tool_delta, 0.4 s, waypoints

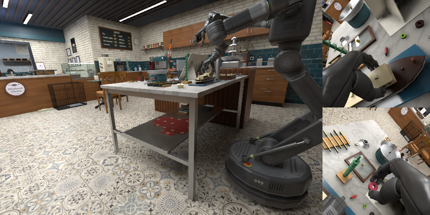R 328 -179 1259, 0 100 -1, -93 0 37, 17, tips 15 27 125, 24 58 126, 6 61 125, -10 43 56, -22 42 51. L 392 55 1200, 0 100 -1, 76 0 -65, 43, tips 15 -16 124, 24 -74 125, 7 -74 125, -10 -42 56, -22 -41 51. Base. Camera 934, -1 27 96, 100 4 0

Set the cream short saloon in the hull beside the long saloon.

R500500500500500500485t502512497i499493498m500495498r500500500l500500500 L498500509500500499485t500488498i499505499m500507498r500500500l500500500 B500500500
